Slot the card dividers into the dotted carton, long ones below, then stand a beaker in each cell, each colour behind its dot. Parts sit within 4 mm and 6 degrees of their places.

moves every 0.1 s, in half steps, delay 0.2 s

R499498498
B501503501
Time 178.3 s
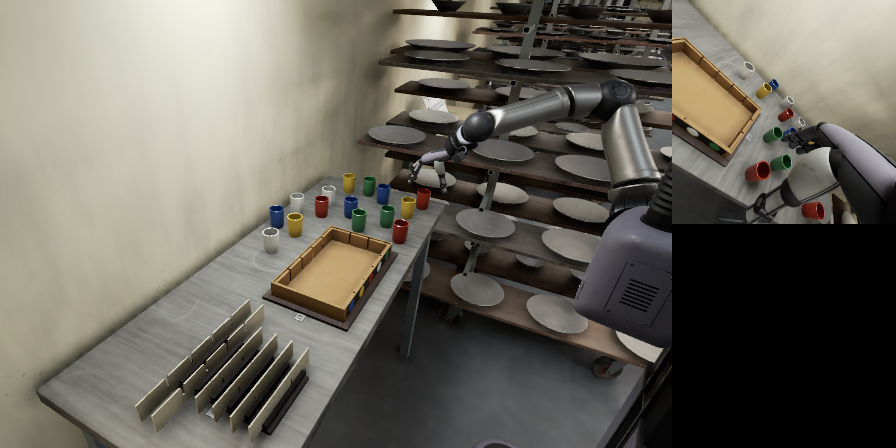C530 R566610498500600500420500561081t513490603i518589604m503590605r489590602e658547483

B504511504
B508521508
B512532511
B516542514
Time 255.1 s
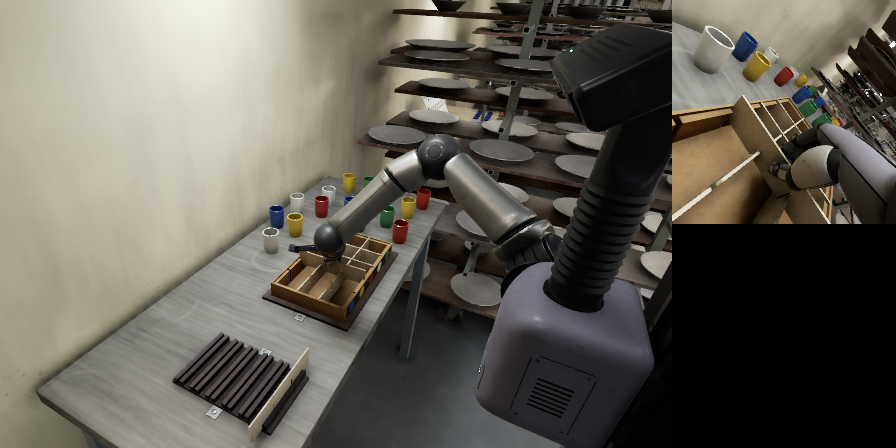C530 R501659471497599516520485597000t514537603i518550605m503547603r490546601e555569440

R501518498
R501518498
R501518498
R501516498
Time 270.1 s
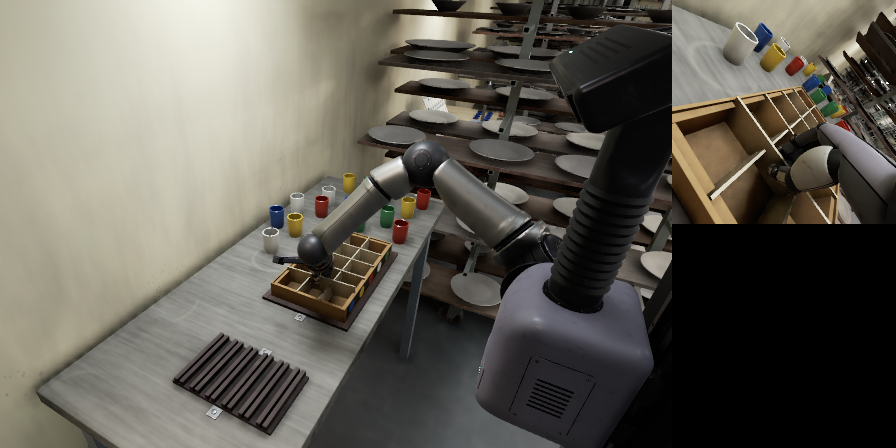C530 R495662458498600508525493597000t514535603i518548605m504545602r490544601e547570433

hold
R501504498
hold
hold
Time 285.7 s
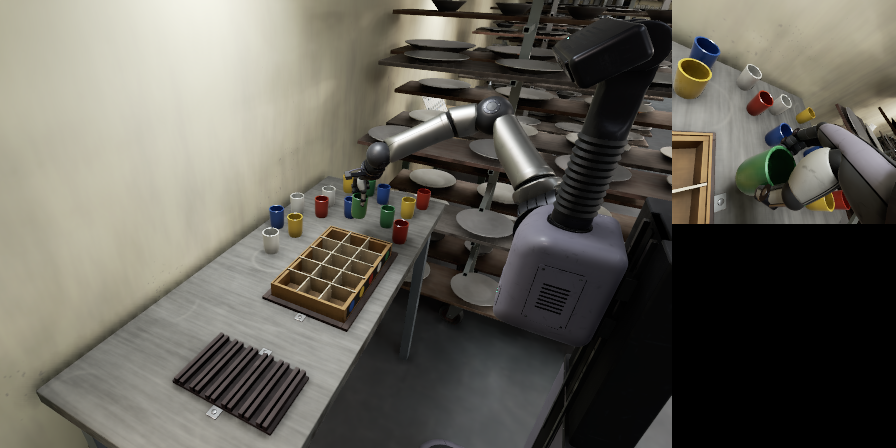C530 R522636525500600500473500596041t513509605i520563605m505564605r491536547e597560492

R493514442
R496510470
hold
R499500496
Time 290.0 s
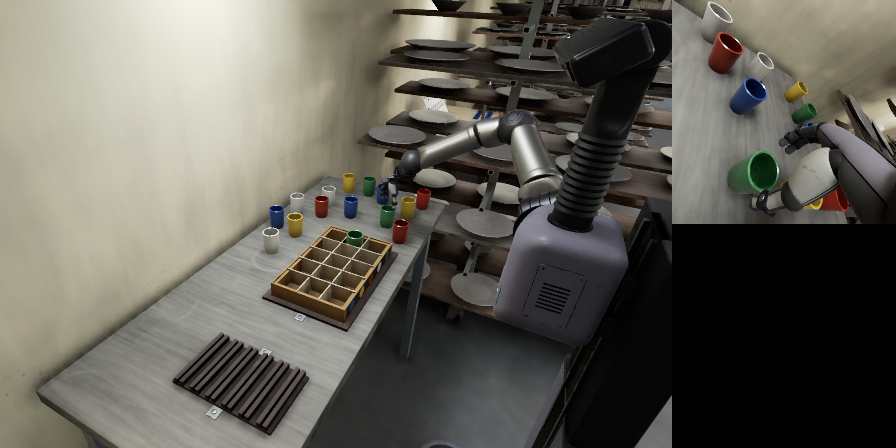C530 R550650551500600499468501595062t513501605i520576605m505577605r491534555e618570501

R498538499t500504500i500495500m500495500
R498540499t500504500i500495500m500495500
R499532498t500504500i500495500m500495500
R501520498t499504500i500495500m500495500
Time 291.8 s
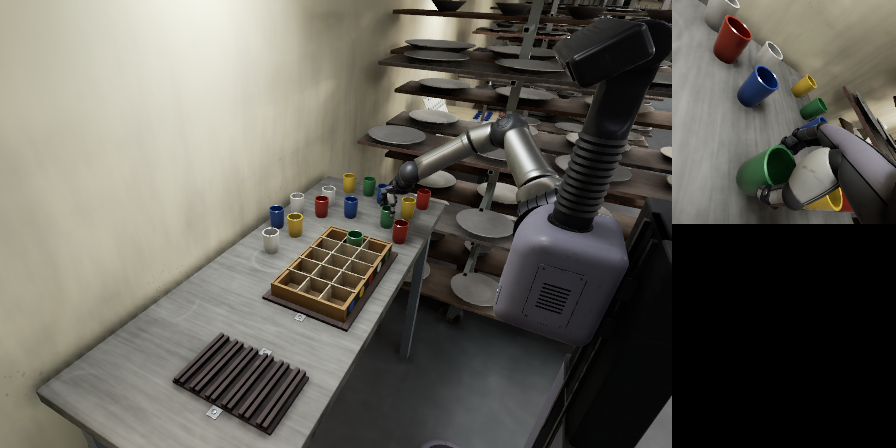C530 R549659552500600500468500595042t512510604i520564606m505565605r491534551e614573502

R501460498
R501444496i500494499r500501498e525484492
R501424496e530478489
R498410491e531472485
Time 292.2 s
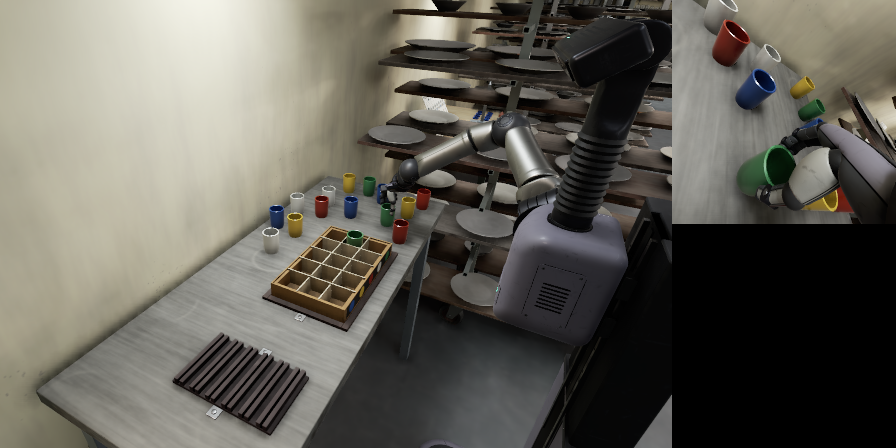C530 R549656552500600499468500595042t512510604i520564606m505565606r491534549e615571502

R491414471
R482430442t501513499r500501499
R472456412
R467478392e489464478
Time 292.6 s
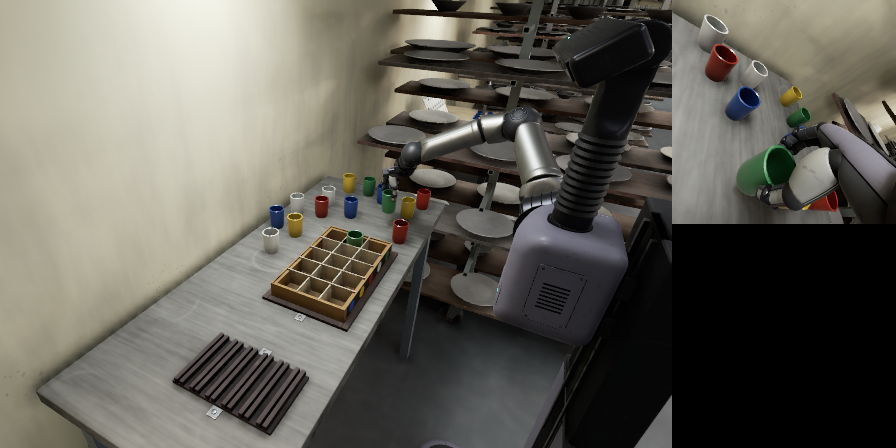C530 R549642550500600500468500595042t512510604i520564606m505565605r491535547e620566499

R464492381e478468480
R462496378e470470480
R462498378e460468479
R462500378e452470477
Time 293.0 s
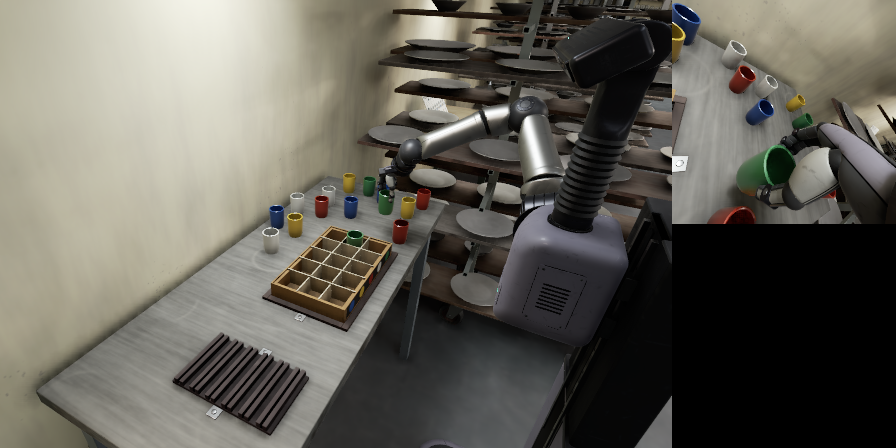C530 R543636530500600500468500595042t512510605i520564606m505565606r491536547e617558494

R463502383500498500500e448474476
R467506392e447478475
R476510419e456486480
R485514448500500500500e466494489
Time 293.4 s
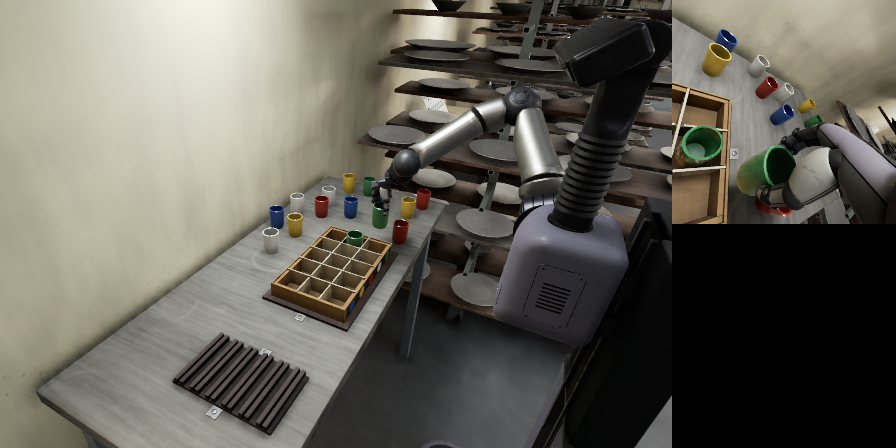C530 R537636511500600500468500595042t512510605i520564606m505565606r491536547e610554491

R494510476
R499504489
R499500496
hold
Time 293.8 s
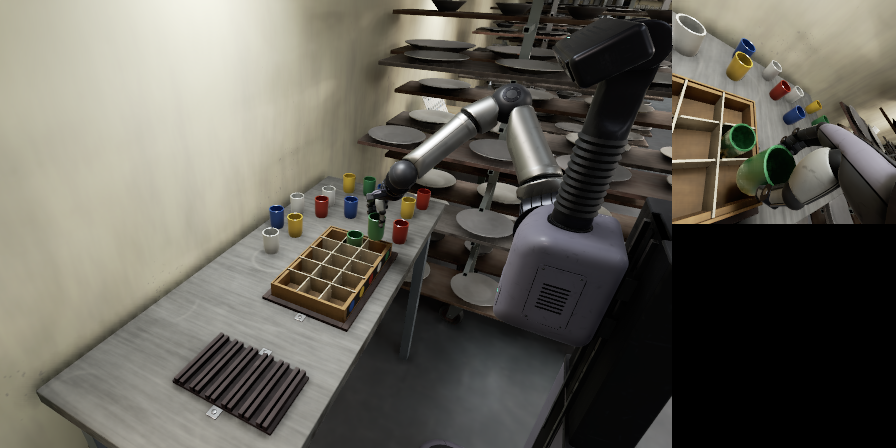C530 R534639500500600500468500595042t512510605i520564606m505565606r491536547e604552488

hold
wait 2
R501514498499500502500
R501532498499500504500
R501560498
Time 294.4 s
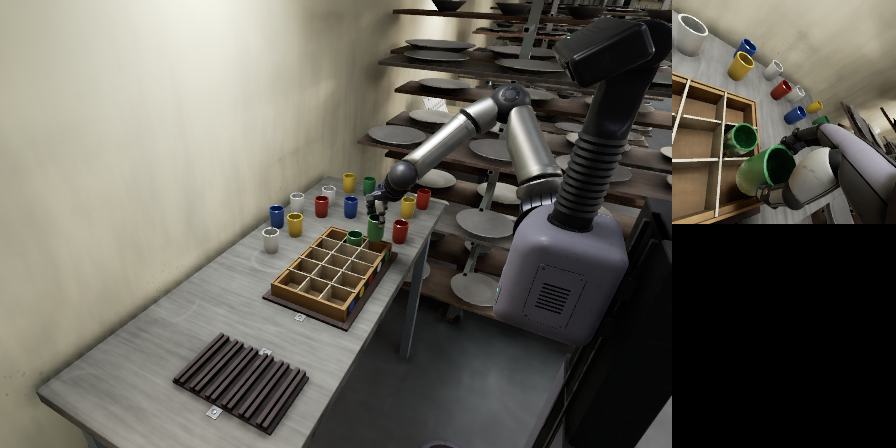C530 R534639499500600500468500595042t512510605i520564606m505565606r491536547e603552488

R501576498
R501574498
R501562498e471534515
R501542498
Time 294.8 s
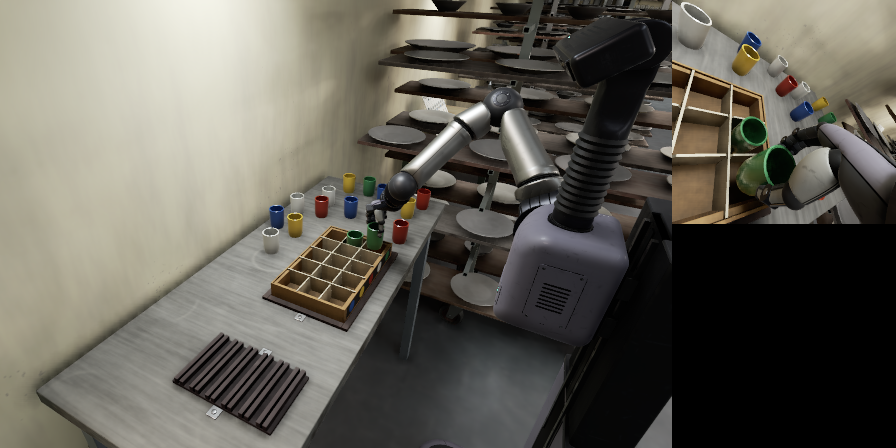C530 R534648500498600500468500595042t512510605i520564606m505565606r491536547e599555490

R501524498
R501510498
hold
hold
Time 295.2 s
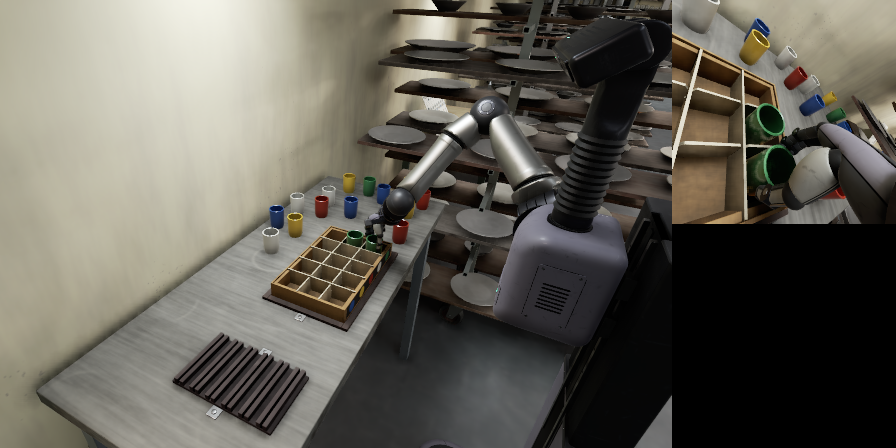C530 R534657500498600500468500595042t512510605i520564606m505565606r491536547e594560492

Rt502510499i499495499m500496499
R501498498t500503500i500498500m500498500
R501494498t500499500i500501500m500501500
R499490498t500498500i500502500m500502500
R499482498t500497500i500503500m500503500
R501472498t500496500i500504500m500504500
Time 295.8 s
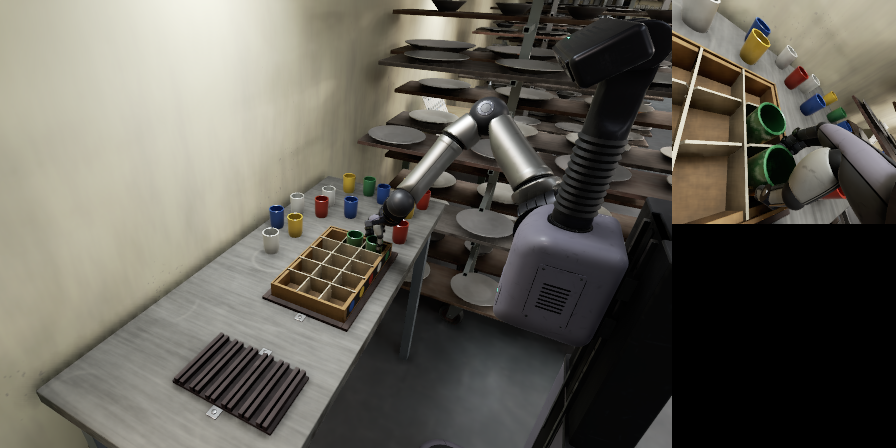C530 R534658500498600500467500595043t512509605i520565606m505565606r491536547e594561492

R504458501t500492500i500511500m500510500r500499504
R510448511t500495500
R523452539500502500500r500499504
R536464568500506500500r500499505
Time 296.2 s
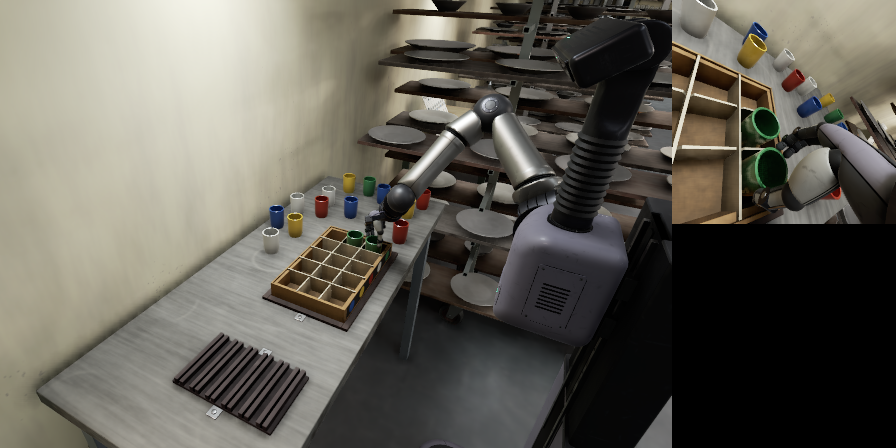C530 R534652500498600500468500595057t512503605i521573606m505573606r491535548e598557491

R549480590500510500500e570508519
R556490600500512500500r500499504e567516520
R559496605501514498500e563520519
R558498607501514498500e554520516
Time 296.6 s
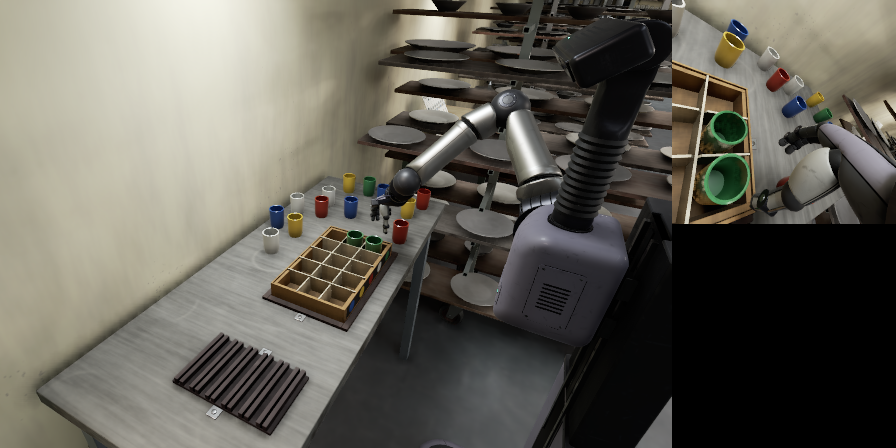C530 R539647510498600499470500596063t512502605i520577606m505577606r491534553e607556492

R558498607501514498500e546522514
R558498607502514499500e540520513
R558498607502512499500e534522511
R558498607502512499500e528524512
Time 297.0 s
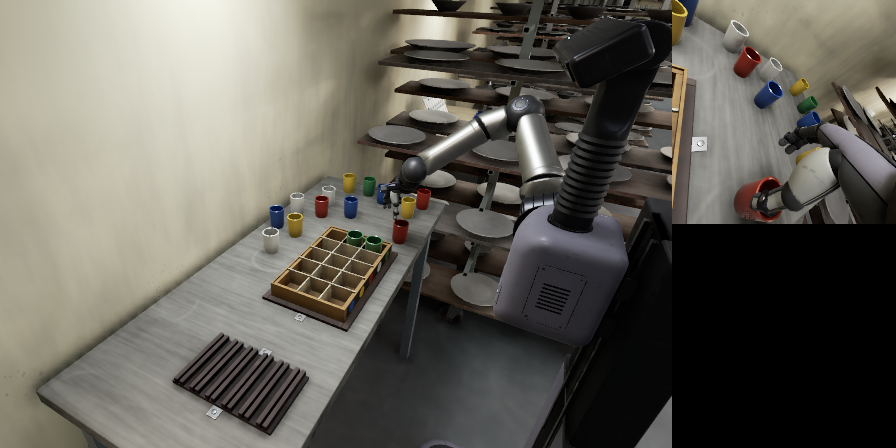C530 R550646530499600499479501598063t512501605i520577606m505577606r491534555e618560496

R558498607501514498500e522526512
R559500605501514498500e515530514
R556504600501512498500e510532515
R550510590502510501500e504534516
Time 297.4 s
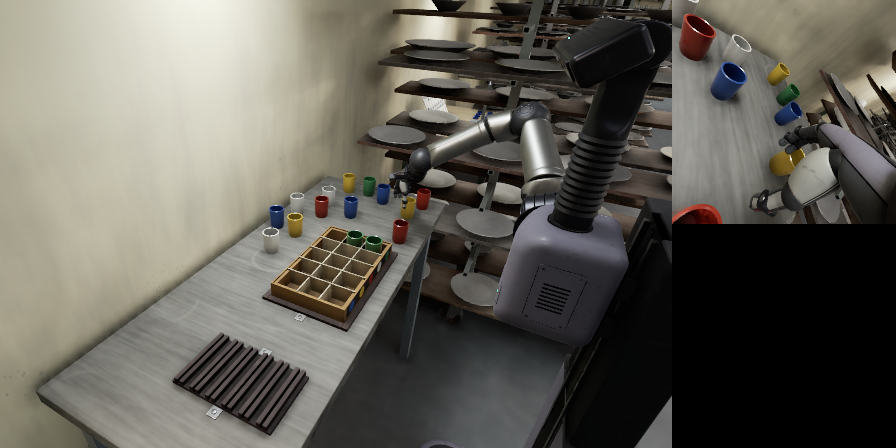C530 R560646550499600500486500599063t512501605i520577606m505577606r491534555e623564498

R536514566502506501500e500530515
R523518539
R510512517
hold
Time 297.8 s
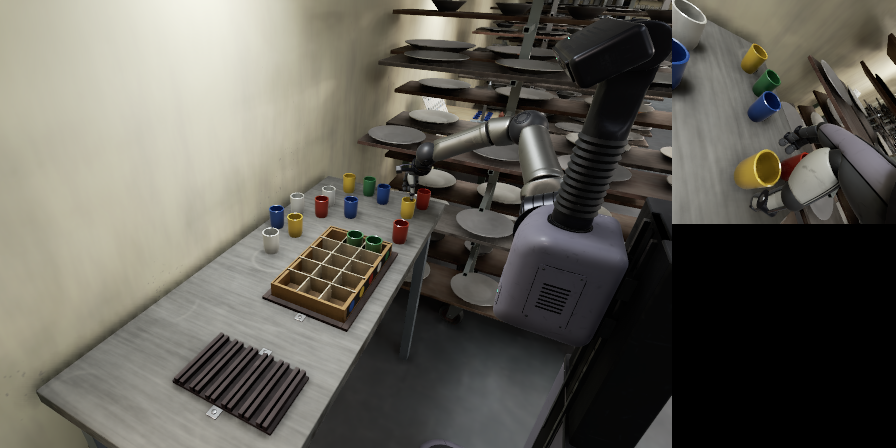C530 R569648567500600499493500600063t512501605i520577606m505577606r491534555e624570501

hold
hold
hold
hold
R499498498
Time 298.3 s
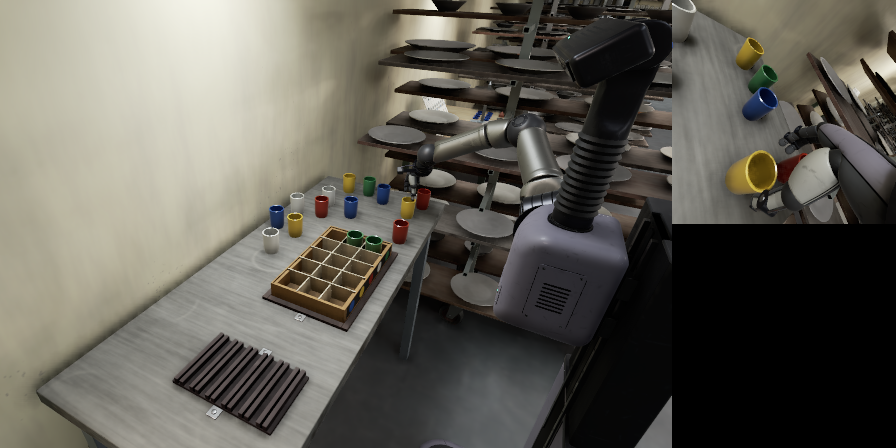C530 R570650569500600500493500600063t512501605i520577606m505577606r491534555e624572502

R497498497
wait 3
R499514498t500503500i499497500m500496500
R498528499t500504500i499496500m500495500
R496540499
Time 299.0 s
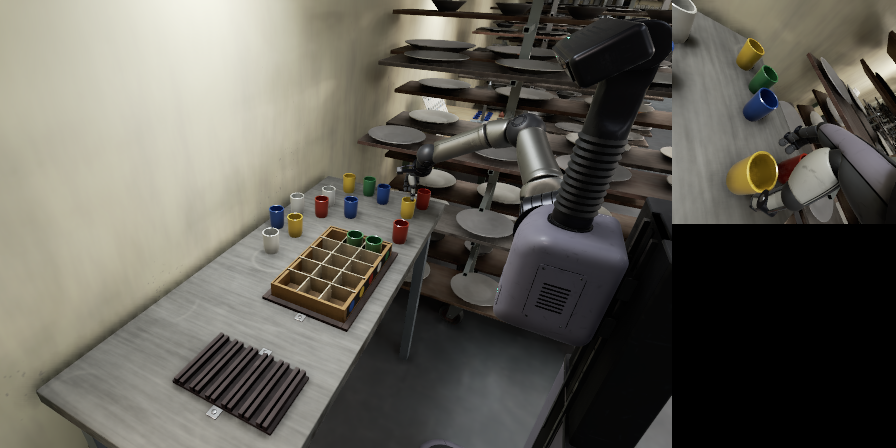C530 R570650569500600500493500600063t512501605i520577606m505577606r491534555e624572502

R496540499t500504500i500496500m500495500
R499532498t500504500i500496500m500495500
R501520498t500504500i500496500m500495500
Rt500504500i500496500m500494500
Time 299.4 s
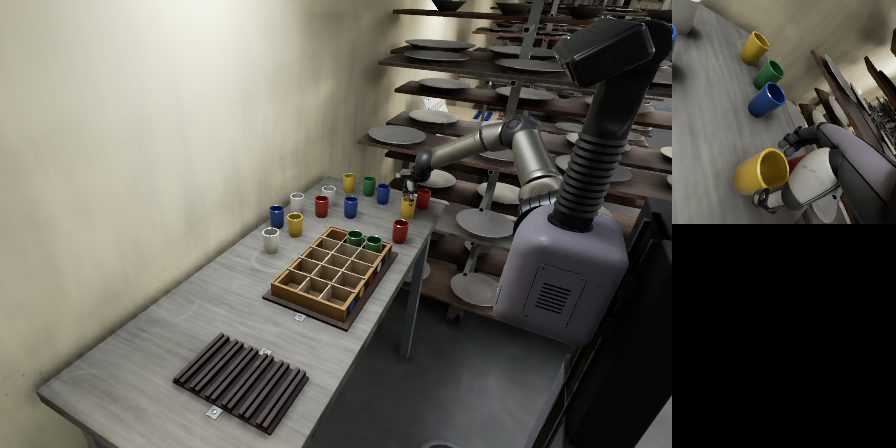C530 R569656569500600500493500600054t512505605i520573606m505572606r491534555e621574503

Rt500504500i500496500m500494500
Rt500499500i500496500m500499500
Ri500495500
Ri500495500
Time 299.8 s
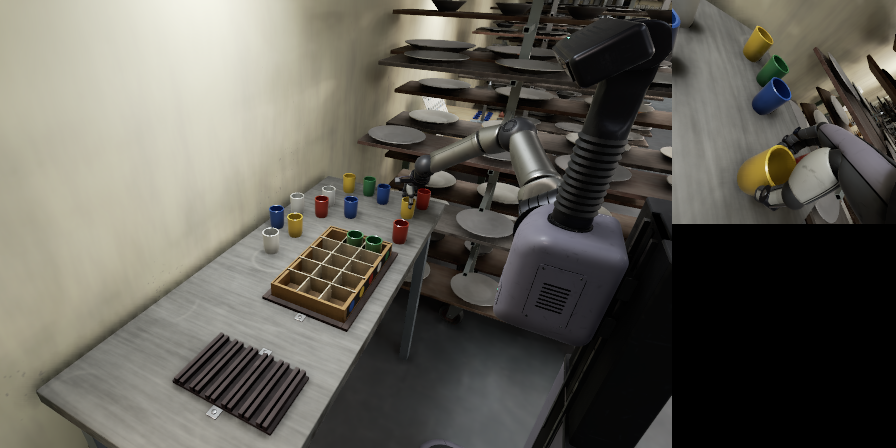C530 R570659569500600500493500600045t513509605i520567606m505566606r491534555e620575503

Ri500494500
Rt500503500i500499500m500498499
Rt501508500i500498500m500496499r500500499
Rt501513499i500496499m500494498r500500497
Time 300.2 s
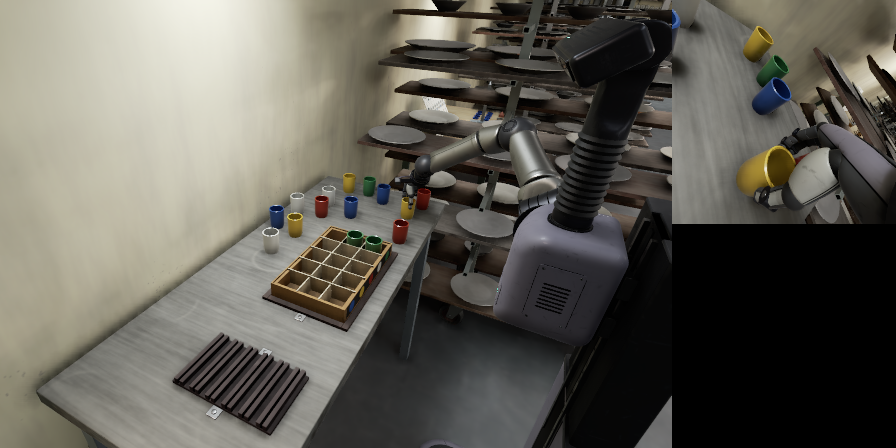C530 R570659569500600500493500600045t512507605i520563606m505566606r491534555e620575503

Rt501513499
R501488498t501513499i499493499m500493499
R501476498i499493499r500500498
R499458498r500500498e518490494
